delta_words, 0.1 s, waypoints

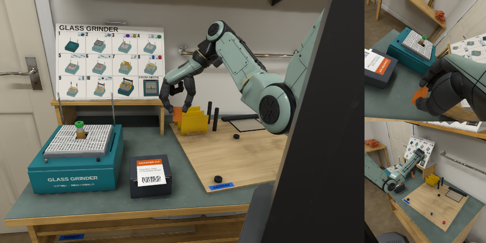R 0 306 730, 1 100 0, -100 1 4, 26, tips 20 33 148, 30 78 150, 8 79 150, -13 51 68. Base. Camera 509, 2 44 90, 100 -5 0

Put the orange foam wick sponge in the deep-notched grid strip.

R left 91 up 11 near 7 cw 2 tipleft 1 close 15t500507499i499497499m500497499r500499501 B500500500
